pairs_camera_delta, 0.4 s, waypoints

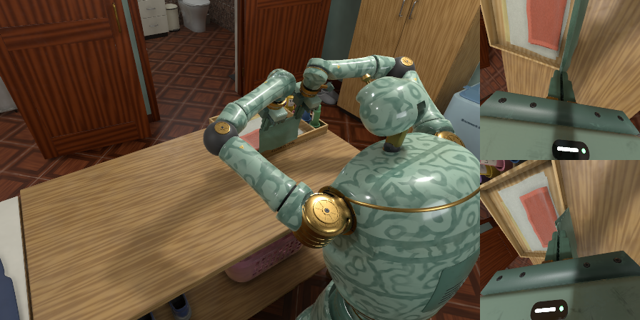R 221 -173 1166, -16 57 81, 50 75 -43, 2. L 90 -121 1099, -17 55 81, 50 76 -41, 2. Base. Camera 795, 0 -77 -64

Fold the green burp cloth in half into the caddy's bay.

R: position x=+0 y=+0 z=-1 rotation rx=+0.1 ry=+0.1 rz=-0.1 grip=-2 | L: position x=-1 y=+0 z=-1 rotation rx=+0.0 ry=+0.1 rz=+0.0 grip=-2 | base forward=+8 left=-62 turn_left=-0.2
